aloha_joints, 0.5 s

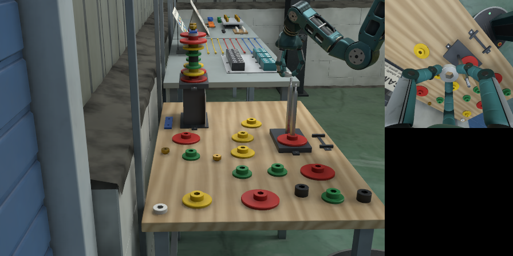R joints 26 12 113 -23 -91 -150, 420 -216 252, 1 0 -100, -44 90 -1, 33, tips 0 -24 152, 22 13 152, -22 12 152. Torso joints 812. Base. Camera 351 1512 650, 23 -91 -35, -97 -25 -1
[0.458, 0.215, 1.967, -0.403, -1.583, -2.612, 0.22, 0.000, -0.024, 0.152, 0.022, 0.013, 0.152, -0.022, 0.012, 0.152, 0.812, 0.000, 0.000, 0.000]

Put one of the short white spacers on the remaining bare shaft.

[0.337, 0.150, 2.160, -0.446, -1.739, -2.602, 0.12, 0.000, -0.012, 0.147, 0.006, 0.004, 0.145, -0.006, 0.003, 0.144, 0.812, 0.000, 0.000, 0.000]
